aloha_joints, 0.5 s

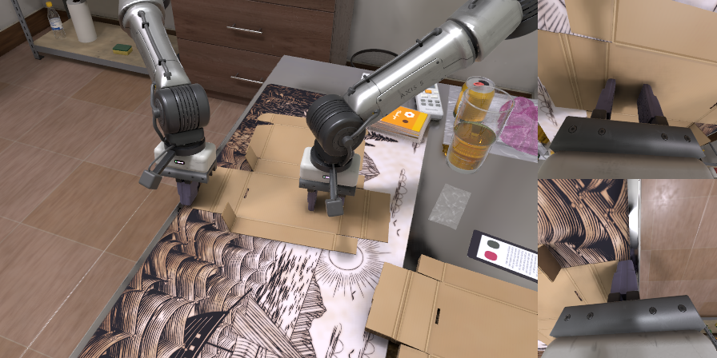R joints 82 23 -102 66 82 -66 -139, 670 -163 18, 17 1 -99, 8 -100 1, 0. L joints 92 13 -122 71 104 -61 -122, 610 81 16, 0 0 -100, 8 -100 0, 36. Torso joints 233. Base. Camera 1160 153 605, -68 -22 -70, -31 95 0
[1.608, 0.232, -2.128, 1.231, 1.808, -1.073, -2.128, 0.39, 1.424, 0.408, -1.776, 1.146, 1.433, -1.148, -2.422, 0.00, 0.233, 0.000, 0.000, 0.000]

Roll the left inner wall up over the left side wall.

[1.598, 0.231, -2.134, 1.232, 1.802, -1.062, -2.125, 0.39, 1.437, 0.416, -1.769, 1.173, 1.434, -1.159, -2.408, 0.00, 0.233, 0.000, 0.000, 0.000]
